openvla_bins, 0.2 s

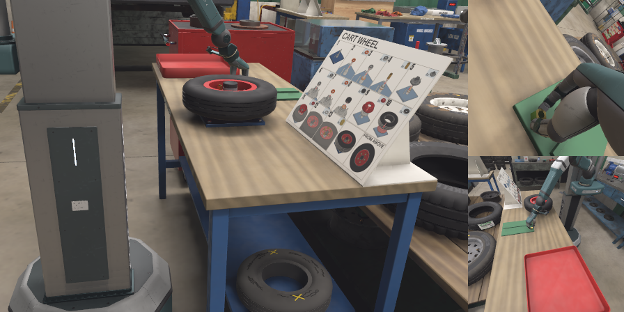R 20 -290 1818, -4 92 39, 78 -21 59, 4, tips 15 33 124, 16 60 125, 6 43 72. Base. Camera 1261, 5 -92 -39

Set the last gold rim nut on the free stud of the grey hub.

128 128 128 128 128 128 0 128 129 127 128 127 127 128 128 125 128 128 128
